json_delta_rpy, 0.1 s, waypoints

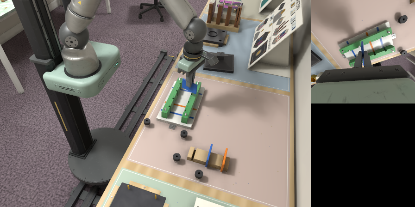R 527 -8 116, 0 0 -100, -34 -94 0, 5. Camera 661 -758 754, -25 66 -71, 94 33 -2

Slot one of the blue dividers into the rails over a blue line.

{"arm": {"position": {"x": -12.9, "y": 38.8, "z": -3.5}, "rotation": {"roll": 0.2, "pitch": 0.1, "yaw": 11.7}, "grip": 0.00}}
